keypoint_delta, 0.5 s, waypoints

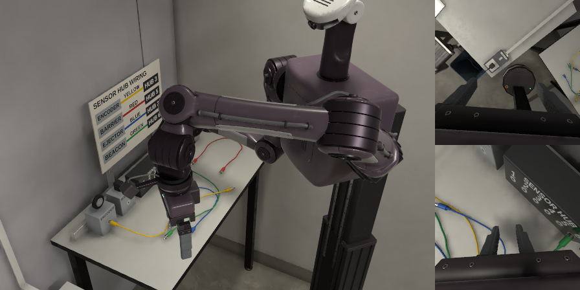R -172 1050 1338, -36 92 -14, -38 -1 93, 30. L -82 646 624, 0 100 0, -32 0 95, 110. Base. Camera 1146, 0 57 82, 100 0 0

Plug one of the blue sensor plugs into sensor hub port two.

R485508433552497472508498436 L501500500499499500499500500 B500500500
